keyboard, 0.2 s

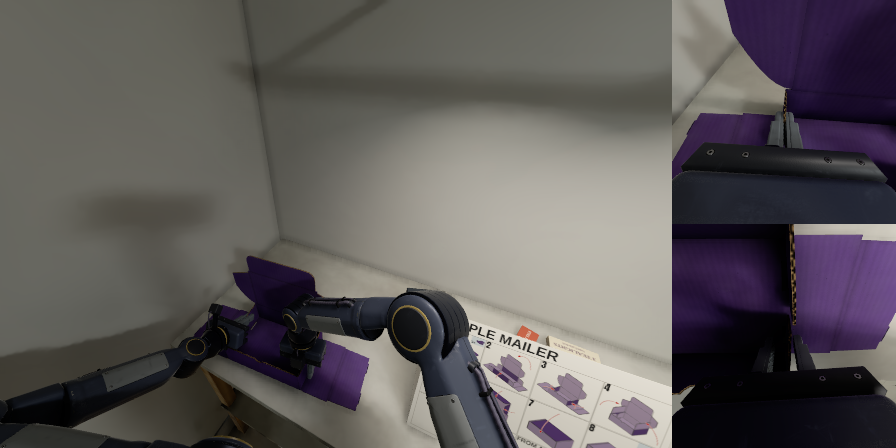R -87 730 342, -3 99 -12, 96 0 -28, 26. L -277 705 494, 31 48 82, 93 0 -36, 2. Base. Camera 759, 0 57 82, 100 0 0

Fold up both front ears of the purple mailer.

R> r1 L> x2
